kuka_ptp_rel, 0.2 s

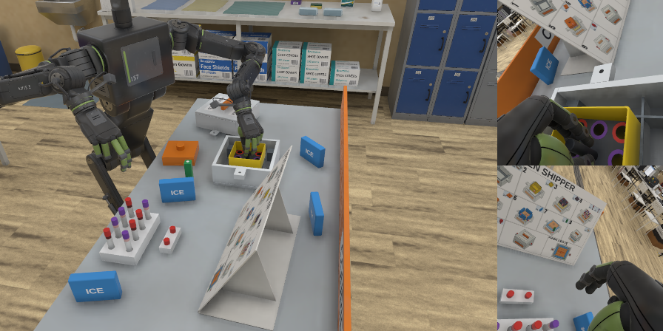R joints 113 81 -97 111 80 -71 32, 466 -390 301, 0 1 -100, 100 -1 0, 80, tips 15 -2 124, 24 92 126, 6 96 125, -10 40 66, -21 39 60. L joints 67 45 -85 110 42 -57 52, 494 106 87, 2 -4 -100, -92 40 -3, 7, tips 15 -34 125, 24 -55 126, 6 -57 125, -10 -42 56, -22 -42 51. Torso joints 464. Base. Camera 1288 -823 865, -53 63 -57, 77 64 -1

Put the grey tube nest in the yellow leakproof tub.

R: PTP_REL {A1 -1.85, A2 1.65, A3 -0.84, A4 4.96, A5 -4.21, A6 0.65, A7 6.67}
R: GRIP(60.5)
R: SET_thumb({thumb_x 0.1, thumb_y 8.6, thumb_z 0.0})
R: SET_index({index_x 0.5, index_y -8.5, index_z -0.3})
R: SET_middle({middle_x 0.0, middle_y -9.3, middle_z 0.0})
L: PTP_REL {A1 0.06, A2 0.00, A3 0.05, A4 0.21, A5 0.01, A6 -0.21, A7 0.10}
L: GRIP(14.7)
L: SET_thumb({thumb_x -0.1, thumb_y 5.1, thumb_z 0.2})
L: SET_index({index_x 0.4, index_y -4.6, index_z 0.0})
L: SET_middle({middle_x 0.0, middle_y -4.8, middle_z 0.0})
